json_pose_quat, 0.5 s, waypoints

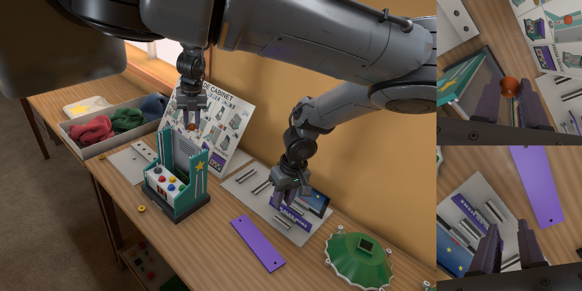R 404 -308 141, 0 0 -100, -90 44 0, 25. L 385 71 219, 0 -1 -100, 79 -61 1, 25. Base. Camera -122 -534 728, 58 55 -60, 71 -70 6
{"right": {"position": [0.404, -0.308, 0.141], "rotation": [0.001, -0.531, 0.847, 0.000], "gripper": 0.025}, "left": {"position": [0.385, 0.071, 0.219], "rotation": [0.004, 0.897, 0.442, 0.001], "gripper": 0.025}, "base": [0.000, 0.000, 0.000]}

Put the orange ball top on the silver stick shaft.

{"right": {"position": [0.404, -0.308, 0.142], "rotation": [0.000, -0.530, 0.848, -0.002]}, "left": {"position": [0.279, 0.063, 0.279], "rotation": [0.002, 0.871, 0.492, -0.001], "gripper": 0.001}}
